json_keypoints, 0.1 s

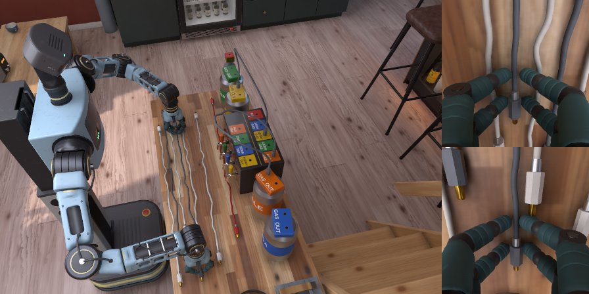R 387 -468 16, 1 1 -100, 100 0 1, 7, tips 18 -11 131, 19 12 131, -19 16 132, -19 -14 131. L 392 192 15, 1 -1 -100, -100 1 -1, 8, tips 18 12 131, 19 -12 131, -19 -16 131, -19 15 131. Base. Camera 399 -929 1206, 11 63 -77, 98 -21 -3
{"right": {"points": [386.0, -469.4, 135.5, 373.4, -468.2, 15.4, 400.4, -468.3, 15.7], "thumb": [18.1, -11.1, 131.1], "index": [18.6, 12.2, 131.0], "middle": [-18.6, 16.4, 131.8], "ring": [-18.6, -14.2, 131.2]}, "left": {"points": [391.3, 192.4, 135.1, 377.8, 191.8, 15.1, 406.0, 191.6, 15.2], "thumb": [18.5, 12.1, 130.8], "index": [18.6, -12.3, 130.8], "middle": [-18.6, -16.3, 131.4], "ring": [-18.6, 14.9, 131.1]}, "base": [0.0, 0.0, 0.000]}

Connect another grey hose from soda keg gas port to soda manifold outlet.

{"right": {"points": [385.7, -469.8, 132.3, 375.8, -467.9, 12.4, 395.8, -468.0, 12.4], "thumb": [18.1, -3.7, 127.1], "index": [18.6, -0.3, 125.0], "middle": [-18.6, 1.4, 125.2], "ring": [-18.6, -1.3, 125.2]}, "left": {"points": [391.0, 193.3, 131.5, 381.0, 192.0, 11.5, 401.0, 191.9, 11.5], "thumb": [18.4, -0.8, 124.3], "index": [18.6, 8.6, 119.3], "middle": [-18.6, 6.8, 119.9], "ring": [-18.6, -7.0, 119.6]}}
